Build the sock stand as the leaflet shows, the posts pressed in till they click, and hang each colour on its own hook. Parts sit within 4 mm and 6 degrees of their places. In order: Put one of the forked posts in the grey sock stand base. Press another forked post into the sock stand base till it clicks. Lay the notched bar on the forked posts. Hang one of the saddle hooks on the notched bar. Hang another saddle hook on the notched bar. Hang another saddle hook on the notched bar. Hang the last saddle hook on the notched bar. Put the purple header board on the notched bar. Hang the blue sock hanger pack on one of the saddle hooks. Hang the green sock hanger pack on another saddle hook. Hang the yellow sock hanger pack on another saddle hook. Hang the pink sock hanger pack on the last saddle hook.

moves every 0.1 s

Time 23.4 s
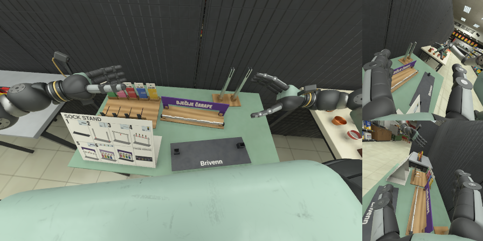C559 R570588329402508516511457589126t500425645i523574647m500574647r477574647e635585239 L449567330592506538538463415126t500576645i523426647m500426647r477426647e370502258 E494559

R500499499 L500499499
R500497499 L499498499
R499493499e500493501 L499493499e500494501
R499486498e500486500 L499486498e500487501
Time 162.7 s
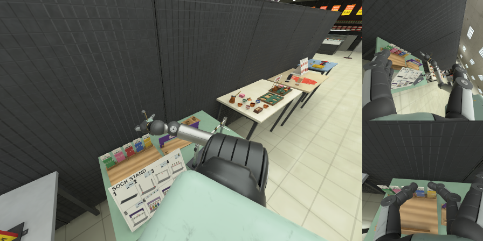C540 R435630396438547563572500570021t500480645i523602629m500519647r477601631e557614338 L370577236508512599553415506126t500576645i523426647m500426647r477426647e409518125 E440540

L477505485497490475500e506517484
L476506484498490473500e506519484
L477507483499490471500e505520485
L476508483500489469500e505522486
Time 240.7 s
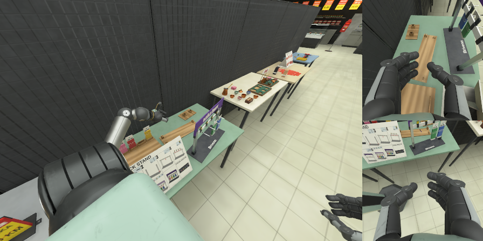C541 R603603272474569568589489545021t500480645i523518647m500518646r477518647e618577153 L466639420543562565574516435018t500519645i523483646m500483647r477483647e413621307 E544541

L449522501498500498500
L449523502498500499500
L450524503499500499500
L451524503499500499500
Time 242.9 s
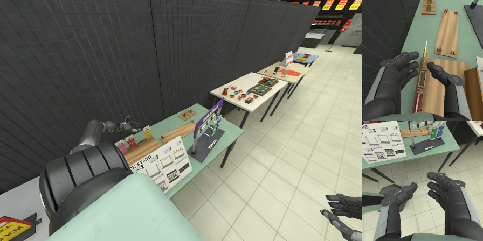C541 R603603272474569568589489545021t500480645i523518647m500518646r477518647e618577153 L411672427548564560574508433018t500519645i523483646m500483647r477483647e402606317 E544541

hold
hold
L506505504500500501500
L512511510
L515514513
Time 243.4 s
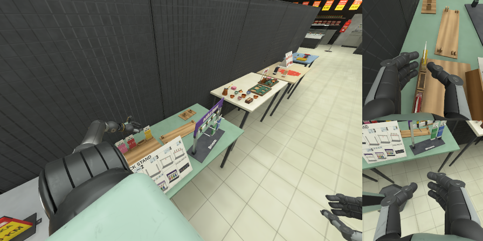C541 R603603272474569568589489545021t500480645i523518647m500518646r477518647e618577153 L414675429548564560573508433018t500519645i523483646m500483647r477483647e405606320 E544541

L514514513501500501500
L513514511
L510511509
L506506505
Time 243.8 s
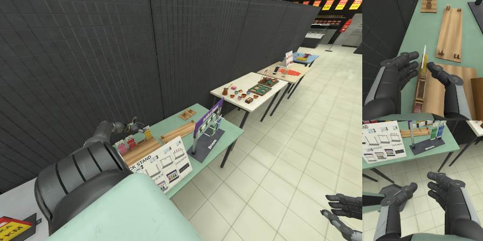C541 R603603272474569568589489545021t500480645i523518647m500518646r477518647e618577153 L419681434547564560573509433018t500519645i523483646m500483647r477483647e411604328 E544541

hold
hold
hold
hold
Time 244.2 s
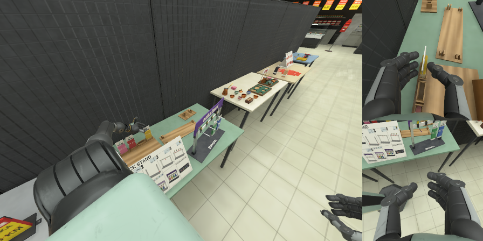C541 R603603272474569568589489545021t500480645i523518647m500518646r477518647e618577153 L420682435547564560573509433018t500519645i523483646m500483647r477483647e412603329 E544541

Lt500498500i500501500m500502500r500502500
Lt500494500i500505500m500505500r500505500
hold
Lt500494500i500505500m500505500r500505500
Lt500494500i500505500m500505500r500505500
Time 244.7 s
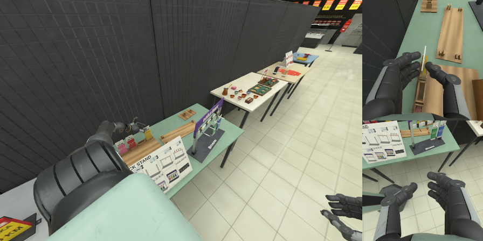C541 R603603272474569568589489545021t500480645i523518647m500518646r477518647e618577153 L420682435547564560573509433008t500514645i523488646m500488647r477488647e412603329 E544541

Lt500494500i500505500m500505500r500505500
Lt500494500i500505500m500505500r500505500
Lt500495500i500505500m500505500r500505500
Lt500498498i500500499m500501499r500501499
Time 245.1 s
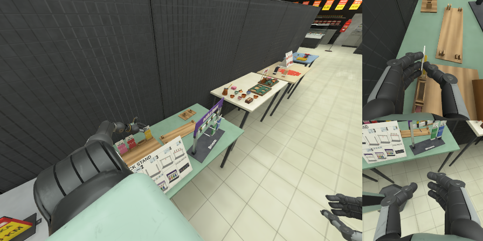C541 R603603272474569568589489545021t500480645i523518647m500518646r477518647e618577153 L420682435547564560573509433000t500509646i523493647m500492647r477493647e412603329 E544541

Lt500494497i500501499m500503498r500502498
Lt500490494i500502498m500505497r500504497
Li500503499
L501497499i500503499m500506498r500505499
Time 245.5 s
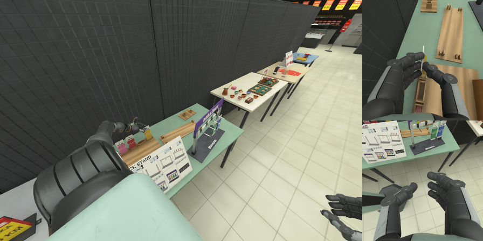C541 R603603272474569568589489545021t500480645i523518647m500518646r477518647e618577153 L420682435547564560573509433000t500507644i523495645m500492646r477493646e412603329 E544541

L501489499m500507497r500505498
L500479498i500502499
L499467498
L500459497500501500500t500492496
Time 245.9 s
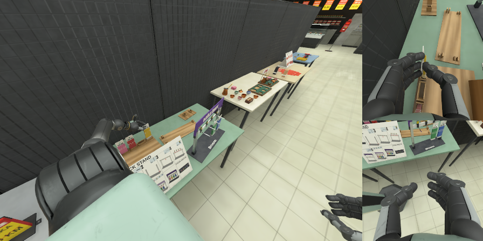C541 R603603272474569568589489545021t500480645i523518647m500518646r477518647e618577153 L420674435547564560573509433000t500507644i523495645m500492646r477494646e408605324 E544541

L501450498501503500500
L502448497501504500500
L504447496501505500500
L506447494502506500500
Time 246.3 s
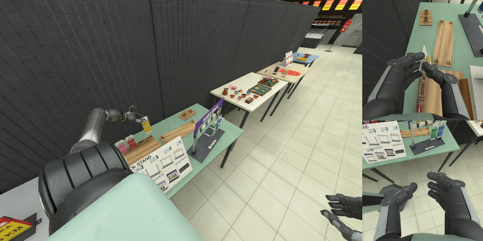C541 R603603272474569568589489545021t500480645i523518647m500518646r477518647e618577153 L421652434550564559570511429000t500507644i523495645m500492646r477494646e402602320 E544541

L511450490502507500500t500492497i500503498r500503499
L514451486502507500500e487489494
L518454483502507500500e481484489
L521454480502507500500e479480488
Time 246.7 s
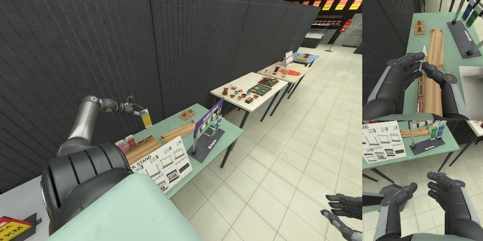C541 R603603272474569568589489545021t500480645i523518647m500518646r477518647e618577153 L427631429555562556563514423000t500507644i523495645m500492646r477494646e396597317 E544541

L521455480502506499500e479477490
L520454482502506499500e480474492
L517455485501505500500e483471495
L515456487501504500500e488474499
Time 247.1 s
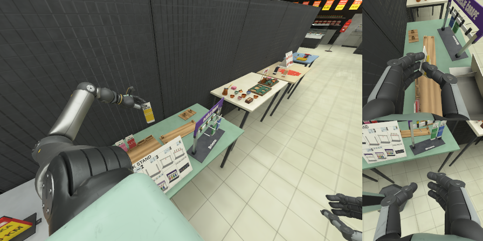C541 R603603272474569568589489545021t500480645i523518647m500518646r477518647e618577153 L435611422559561553556516419000t500507644i523495645m500492646r477494646e388586313 E544541

L512462489501504500500e495484502
L508469491501503500500e497488503
L504482495e498491502
hold
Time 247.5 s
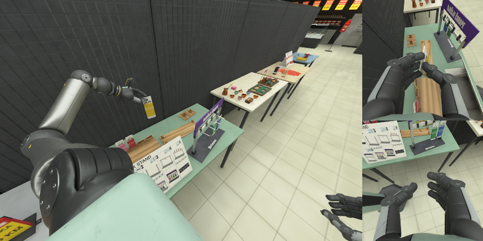C541 R603603272474569568589489545021t500480645i523518647m500518646r477518647e618577153 L439599418561561551553517417000t500507644i523495645m500492646r477494646e385581314 E544541

hold
hold
hold
hold
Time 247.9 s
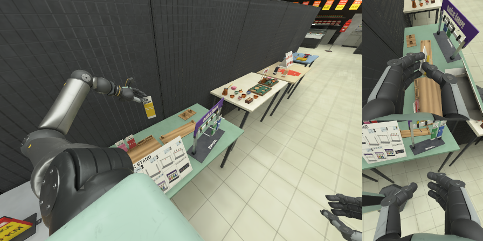C541 R603603272474569568589489545021t500480645i523518647m500518646r477518647e618577153 L439599418561561551553517417000t500507644i523495645m500492646r477494646e386581314 E544541

B504498503
B510494508
B517489515
B524484521
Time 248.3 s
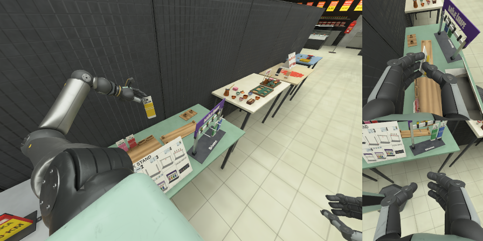C541 R604603272474569568589489545021t500480645i523518647m500518646r477518647e620577153 L440599419561560551553516417000t500507644i523495645m500492646r477494646e387581314 E544541

B532480526
B537477531
B543474536
B547472540
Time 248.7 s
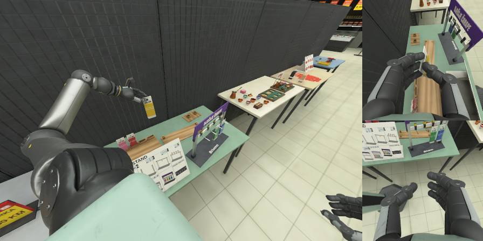C541 R603603272474569568589489545021t500480645i523518647m500518646r477518647e619577154 L440599419561560551553517417000t500507644i523495645m500492646r477494646e386581314 E544541

B551470543
Lt500493497i500504498m500508496r500503499 B556467547
B557466548
B559465550
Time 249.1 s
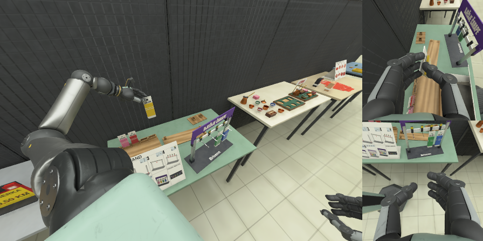C541 R603603272474569568589489545021t500480645i523518647m500518646r477518647e619577153 L440599419561561551553517417000t500507644i523495645m500492646r477494646e386581314 E544541

B561465551
B561465551
B559465550
B557466549
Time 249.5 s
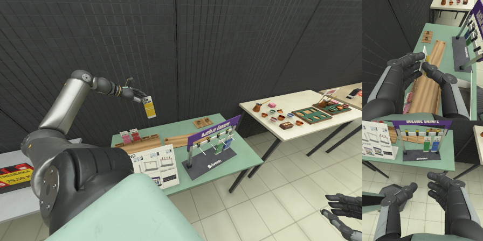C541 R603603272474569568589489545021t500480645i523518647m500518646r477518647e618577153 L439599419561561551553517417000t500507644i523495645m500492646r477494646e385581314 E544541

B554468545
B550471541
B546473539
B540476534
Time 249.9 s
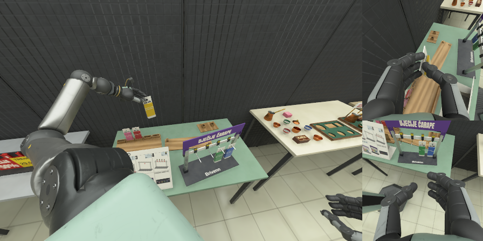C541 R603603272474569568589490545021t500480645i523518647m500518646r477518647e617577153 L439599418561561551553517417000t500507644i523495645m500492646r477494646e385581314 E544541

B534478529
B528482524
B521487519
B515491513
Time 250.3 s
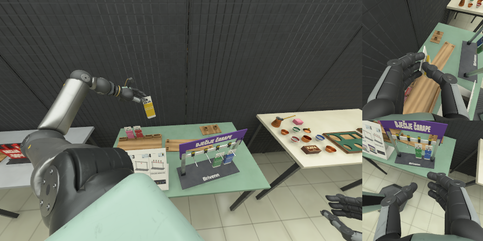C541 R602603271474569568589490545021t500480645i523518647m500518646r477518647e617577153 L439599418561561551553517417000t500507644i523495645m500492646r477494646e384581313 E544541

B508495507
B503497503
B502493505
B505485511
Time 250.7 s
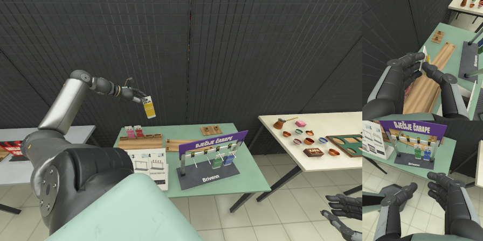C541 R603603271474569568589489545021t500480645i523518647m500518646r477518647e619577152 L439599418561560551553516417000t500507644i523495645m500492646r477494646e386581313 E544541

B509476518
B512469524
B515461529
B517456533
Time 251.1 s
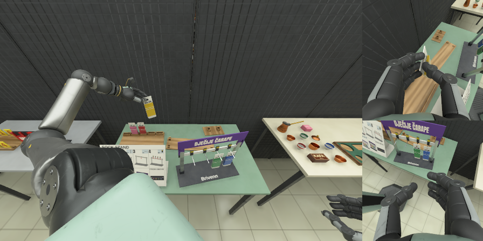C541 R604603271474569568589489545021t500480645i523518647m500518646r477518647e619577152 L440599418561561551553517417000t500507644i523495645m500492646r477494646e386581313 E544541

B519451537
B522446542
B523443545
B525438548
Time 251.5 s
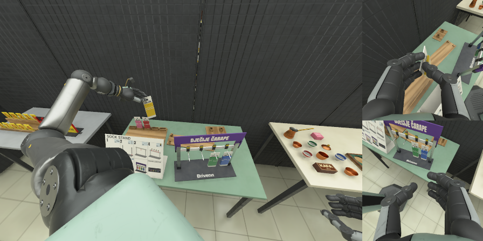C541 R603603272474569568589489545021t500480645i523518647m500518646r477518647e619577153 L440599418561560551553516417000t500507644i523495645m500492646r477494646e386581314 E544541

B526436550
B527435551
B527434551
B525436549
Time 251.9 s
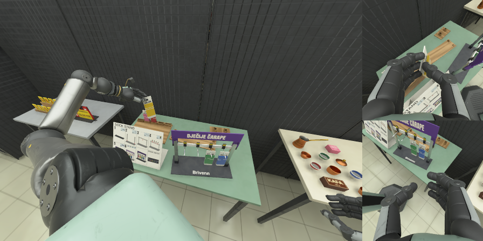C541 R603603272474569568589490545021t500480645i523518647m500518646r477518647e618577154 L439599419561561551553517417000t500507644i523495645m500492646r477494646e385581315 E544541

B526437550
B525440548
B523443544
B520448539
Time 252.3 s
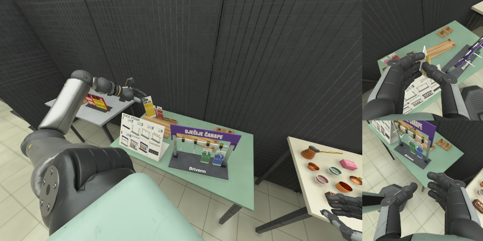C541 R603603272474569568589490545021t500480645i523518647m500518646r477518647e618577154 L439599419561561551553517417000t500507644i523495645m500492646r477494646e385581314 E544541

B519453536
B516458533
B513465527
B511472522
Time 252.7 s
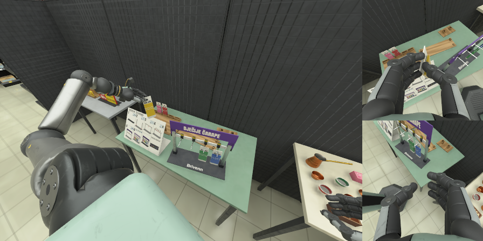C541 R603603272474569568589490545021t500480645i523518647m500518646r477518647e617577153 L439599418561561551553517417000t500507644i523495645m500492646r477494646e385581314 E544541

B508480516
B504487510
Lt500494498i500505498m500509497
hold
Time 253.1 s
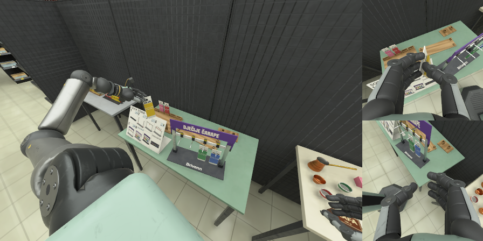C541 R603603272474569568589490545021t500480645i523518647m500518646r477518647e617577153 L439599418561561551553517417000t500507644i523496645m500492646r477494646e384581314 E544541

hold
hold
hold
hold
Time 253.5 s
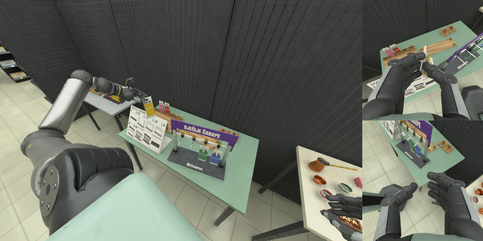C541 R603603272474569568589489545021t500480645i523518647m500518646r477518647e619577153 L440599418561561551553516417000t500508645i523497644m500492647r477493646e386581314 E544541

hold
hold
hold
hold
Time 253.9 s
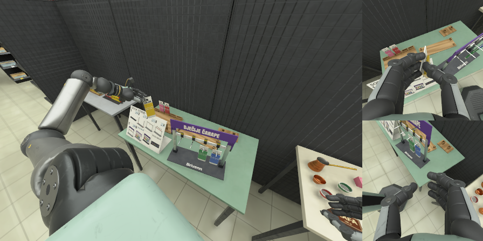C541 R603603272474569568589489545021t500480645i523518647m500518646r477518647e618577153 L439599418561561551553517417000t500508645i523497644m500492647r477493646e385581314 E544541

L498497487500501500500
L499496473501502500500e491503480
L506506462501504500500e490510470
L513518456502505500500e494520467
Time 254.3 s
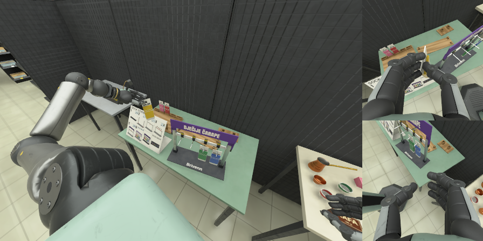C541 R603603272474569568589489545021t500480645i523518647m500518646r477518647e618577153 L440600409563560549550517415000t500508645i523497644m500492647r477493646e383583306 E544541

L518527458502506500500
L520531461502507500500
L523534463502509500500
L524534464503510500500
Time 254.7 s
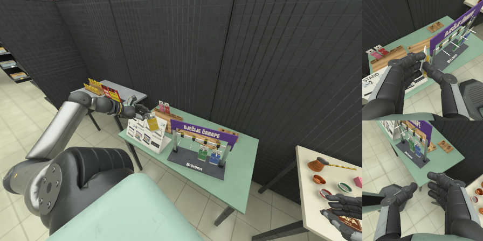C541 R603603272474569568589489545021t500480645i523518647m500518646r477518647e618577153 L449614392567559545541521411000t500508645i523497644m500492647r477493646e383594292 E544541

L524534466504511500500
L525534467504512500500
L527536469504513501500
L529537471504515501500e508515491
